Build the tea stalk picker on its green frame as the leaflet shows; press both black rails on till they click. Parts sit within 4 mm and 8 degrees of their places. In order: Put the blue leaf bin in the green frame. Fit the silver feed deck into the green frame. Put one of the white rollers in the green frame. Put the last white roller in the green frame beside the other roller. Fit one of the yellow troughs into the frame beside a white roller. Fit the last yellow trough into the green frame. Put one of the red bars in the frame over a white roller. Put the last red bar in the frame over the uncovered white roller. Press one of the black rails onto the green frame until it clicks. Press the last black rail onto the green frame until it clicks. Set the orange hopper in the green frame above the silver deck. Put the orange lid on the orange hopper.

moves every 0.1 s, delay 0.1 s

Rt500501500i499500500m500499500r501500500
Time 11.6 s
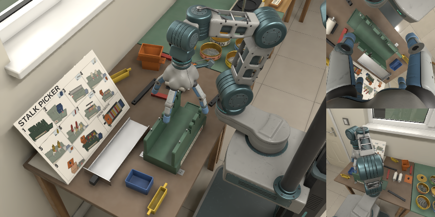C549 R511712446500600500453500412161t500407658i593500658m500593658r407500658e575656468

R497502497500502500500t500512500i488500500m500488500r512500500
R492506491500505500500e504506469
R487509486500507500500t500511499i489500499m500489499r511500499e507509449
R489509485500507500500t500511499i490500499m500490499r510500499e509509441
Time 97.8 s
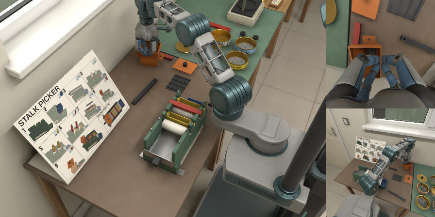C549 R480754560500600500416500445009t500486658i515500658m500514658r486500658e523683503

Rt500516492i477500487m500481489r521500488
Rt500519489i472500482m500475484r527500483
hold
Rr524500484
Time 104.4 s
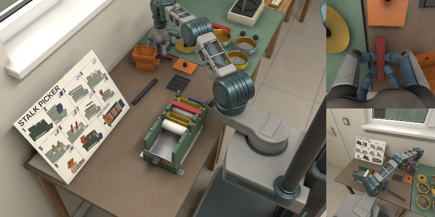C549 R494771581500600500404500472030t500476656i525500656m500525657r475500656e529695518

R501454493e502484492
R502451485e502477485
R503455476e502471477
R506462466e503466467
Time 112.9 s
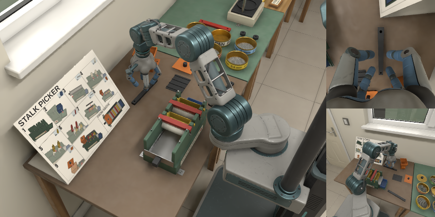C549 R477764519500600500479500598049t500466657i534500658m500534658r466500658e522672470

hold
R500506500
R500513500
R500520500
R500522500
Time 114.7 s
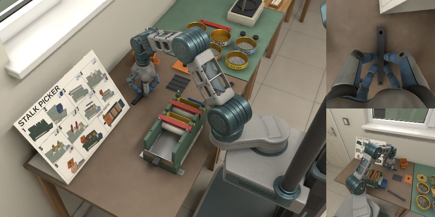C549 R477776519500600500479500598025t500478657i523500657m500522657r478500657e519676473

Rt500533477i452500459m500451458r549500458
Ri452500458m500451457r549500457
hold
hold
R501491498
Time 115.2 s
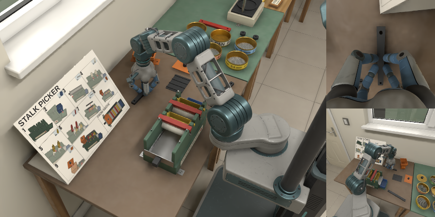C549 R477776519500600500479500598022t500480655i521500656m500521657r479500657e519676473

R504482493500499500500
R510475481500498500500
R515473469500498500500
R518471463500498500500
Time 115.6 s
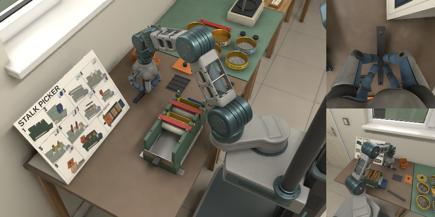C549 R480766512499600500477500597022t500480655i521500656m500521657r479500657e525669464

R519469462
R518468463500499499500
R518468463
R518468464
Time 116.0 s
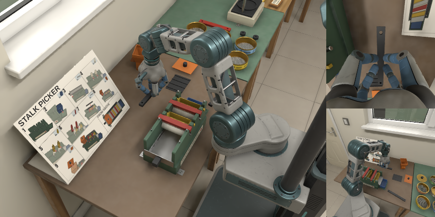C549 R488753496499600501476499597022t500480655i521500656m500521657r480500657e535660448

R519468464
R520469463499499499500
R520471462499498499500
R521473463499498499500
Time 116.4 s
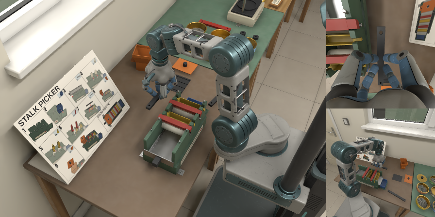C549 R495741482499600500475499597022t500480655i521500656m500521657r480500657e544656436

R520477465499497499500
R515489475
R508500486
R503503495
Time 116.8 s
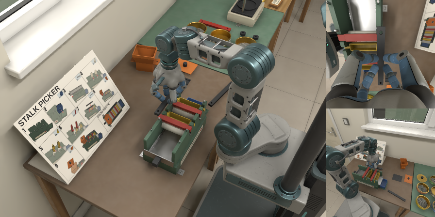C549 R502735469500600500472500596022t500480655i521500656m500521657r480500657e556654423

R501501498
hold
hold
R500506501500499500500
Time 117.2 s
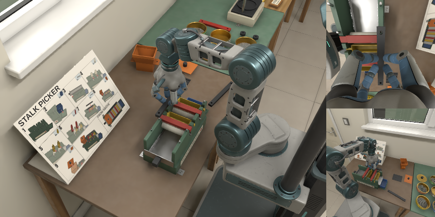C549 R503735468500600500472500596022t500480655i521500656m500521657r480500657e556654422

R500512501500498500500
R500513500
R500511500i452501457m500451456
R500509500
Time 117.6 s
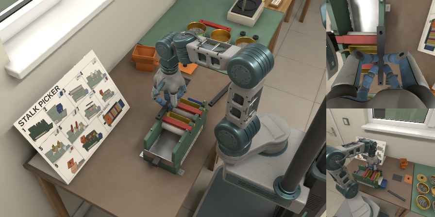C549 R503740468500600500470501595022t500480655i521500656m500521657r479500657e555654423

R500508500
R500507500
R500508500
R500510500
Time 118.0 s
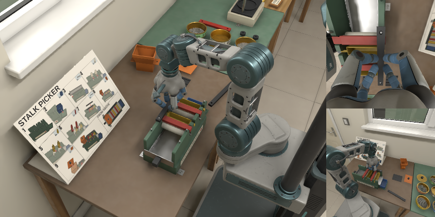C549 R503742468500600500470500595022t500480655i521500656m500521656r479500656e554654424

R500511500
R500512500
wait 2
R500508500
R500504500
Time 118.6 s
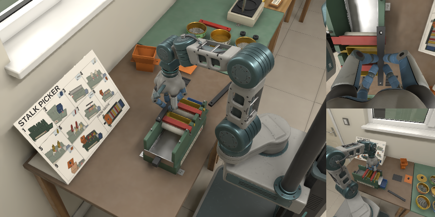C549 R503742468500600500470500595022t500480655i521500656m500521656r480500656e555654423

R500501500
R500498500
R500497500500500500500
hold
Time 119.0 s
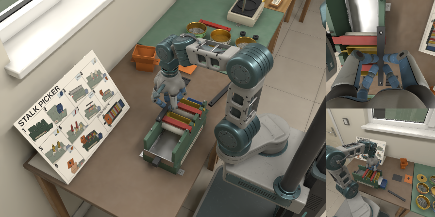C549 R503742468500600500470500595022t500480655i521500656m500521656r479500656e555654423

hold
R500500500
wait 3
Rt500521488i467500479m500466478r534500478
Rt500504498i494500497m500494497r506500497
Rt500498500i502500500m500502500r498500500
Rt500497500i503500500m500503500r497500500
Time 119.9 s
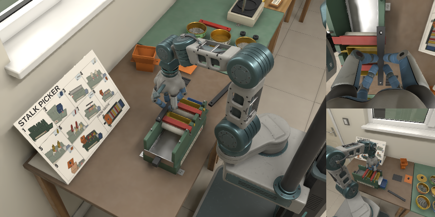C549 R503741468500600500470500595026t500478656i523500657m500523657r478500657e555654423

Rt500494500i506500500m500507500r493500500
Rt500492501i508500500m500508500r491500500
Rt500491501i508500500m500508500r491500500
Rt500496501i504500500m500504500r496500500
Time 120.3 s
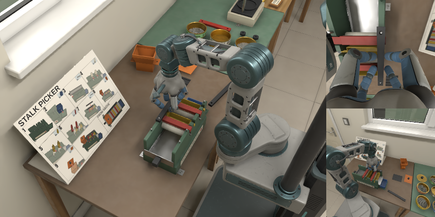C549 R503741468500600500470500595042t500470657i531500657m500531657r469500657e555654423

R501496501i501500501m500501501
R503487502
R509481508500501500500t500501499i497500499m500497499r503500499
R523483518500503500500t500500501i501500500m500501500r500500501
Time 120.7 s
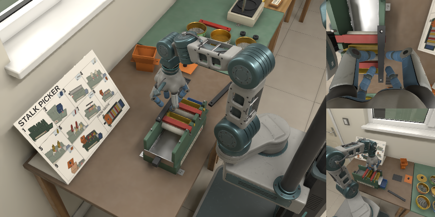C549 R504737470500600500471500596044t500468657i531500657m500531657r468500657e556654422

R535489526500504500500t500498501i502500500m500502500r498500501
R542495530500506500500
R543501530500507499500t500498500m500502500r498500500
R543507529500508499500
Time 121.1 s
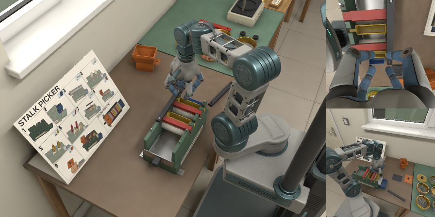C549 R521734482499600500479500598048t500467658i533500657m500533657r467500658e558655421

R543513529500509499500i501500500m500501500
R542518529500509499500
R540522529500507499500
R537525529500505499500
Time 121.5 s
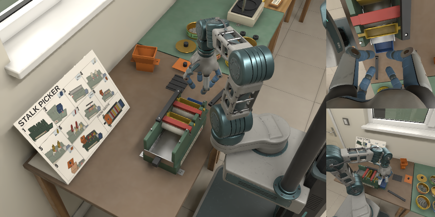C549 R539741494500600500491500600049t500466658i534500657m500534657r466500657e554655427

R535527529500504499500
R533530530
R531531530501500500500
R529531529501499500500
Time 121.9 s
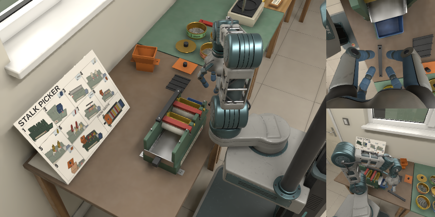C549 R554754506500600499494501600049t500466658i534500657m500534657r466500657e552654443

R524529526501498500500
R517523520
R510515512501499499500
R504507505
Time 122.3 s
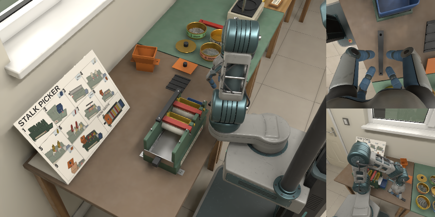C549 R562763515500600500492500600049t500466658i534500657m500534657r466500657e554655458

hold
hold
R500506500
R500514501
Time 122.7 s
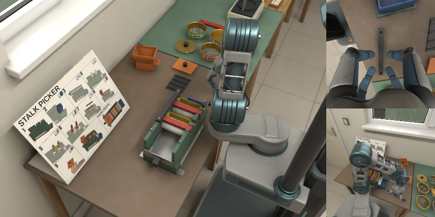C549 R562765515500600500492500600049t500466658i534500657m500534657r466500657e554655459

R501520501
R501522501
R500519501e502506513
R500515500e502507509
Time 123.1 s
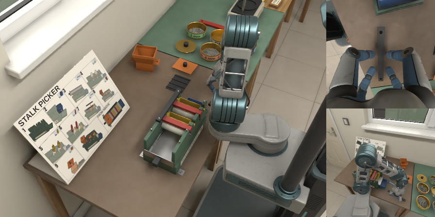C549 R562774516500600500492500600049t500466658i534500657m500534657r466500657e555657465

hold
R500502500
hold
R500500500t500506500i495500500m500495500r506500500
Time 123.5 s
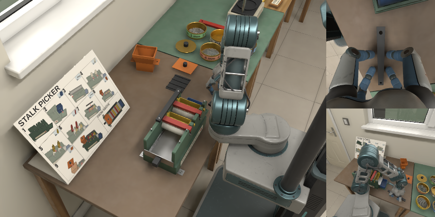C549 R562776516500600500492500600049t500466658i534500657m500534657r466500657e555658466

Rt500512500i489500500m500489500r512500500
Rt500512500i489500500m500488500r512500500
Rt500505500i492500500r508500500
Rt500510495i484500493m500484493r516500493
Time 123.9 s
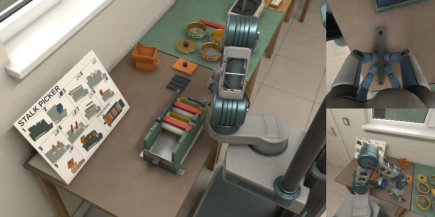C549 R562776515500600500492500600030t500476658i525500658m500525658r476500658e555658466

Rt500524485i465500477m500465477r535500476
Rt500535475i452500459m500452459r548500458
Ri453500459m500452458r548500458
Rm500453459r546500459
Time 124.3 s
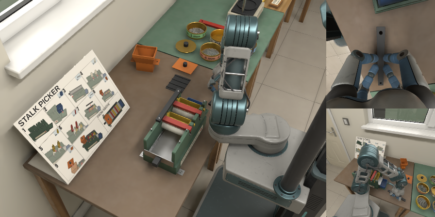C549 R562776515500600500492500600023t500480655i521500656m500521656r480500656e555658466

hold
Rt500531478
R500498500
R500490500
R500479499
R498466497
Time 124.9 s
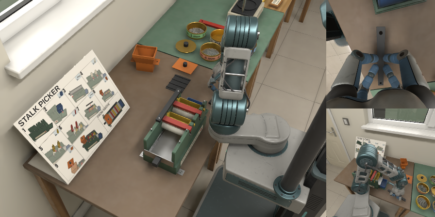C549 R562771515500600500492500600023t500480655i521500656m500521656r480500656e555657463

R496456494
R493452487
R490453481499499500500
R487457475499498500500
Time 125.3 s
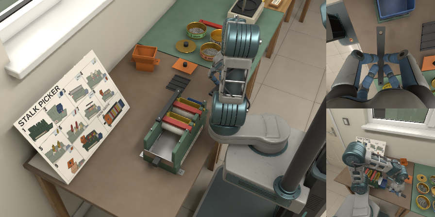C549 R559752510500600501491499600023t500480655i521500656m500521656r480500656e552654446

R485461470499498500500
R483466464499497500500
R481471461499497500500
R480478458499496500500
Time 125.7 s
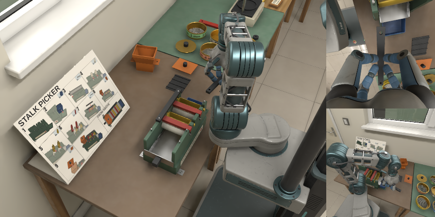C549 R552737496500600501487499599023t500480655i521500656m500521656r480500656e552655425

R478483456499495500500
R476488454499494500500
R475493454499494500500
R473497455499494501500
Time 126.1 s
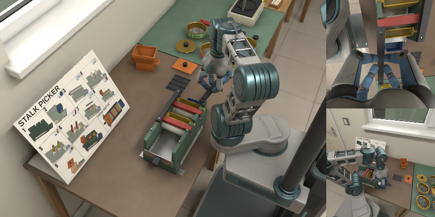C549 R542731477501600501479499598023t500480655i521500656m500521656r480500656e560658407

R472500456499495501500
R472503457499495500500
R474505460499496500500t500531479m500453458
R481508472499497501500
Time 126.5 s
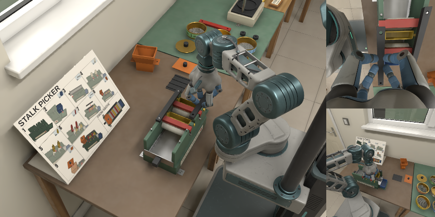C549 R530732459501600501473500596023t500480655i521500656m500521656r480500656e572659401

R489510485499498501500
R495508495
hold
hold
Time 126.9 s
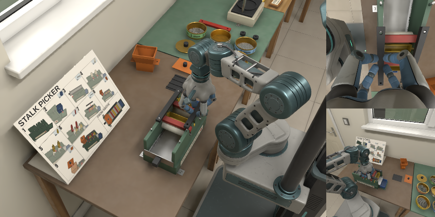C549 R527735455500600500471500596023t500480655i521500656m500521656r480500656e574659401

R500500500
R500501500
R500506500
R499512500
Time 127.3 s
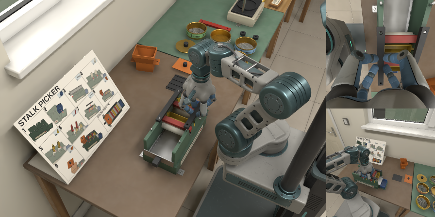C549 R527736455500600500471500596023t500480655i521500656m500521656r480500656e574659401

R500513500
R500510500
R500508500t500530480
R500508500e497497501
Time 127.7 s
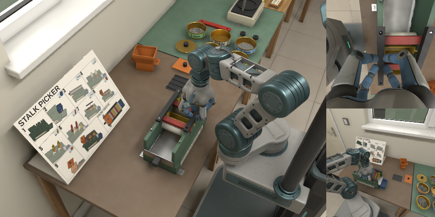C549 R527741455500600500471500596023t500480655i521500656m500521656r480500656e573659402

R500507500e497496500
R500508500e497496501
R500510500e496497503
R500512500t500532477m500454460e496497503
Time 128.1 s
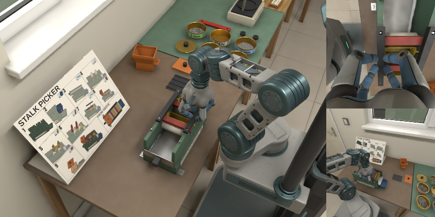C549 R527742455499600500471500596022t500480655i521500655m500521656r480500656e572657402

hold
hold
R500508500
R500504500
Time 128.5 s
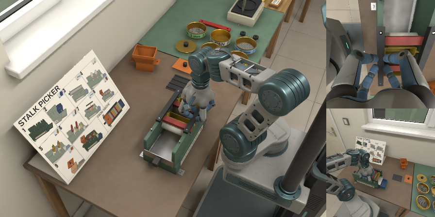C549 R527742455499600501471499596022t500480655i521500655m500521656r480500655e572657402

R500500500
R500498500
R500497500
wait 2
R500500500
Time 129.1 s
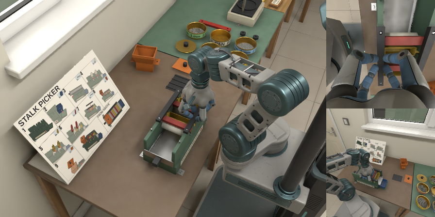C549 R527742455500600500471500596022t500480655i521500655m500521656r480500655e572657402

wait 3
R500500500500500500500t500521488i469500479m500468479r532500479
Rt500504498i494500497m500494497r506500497
Rt500498500i502500500m500502500r498500500
Rt500497500i503500500m500503500r497500500
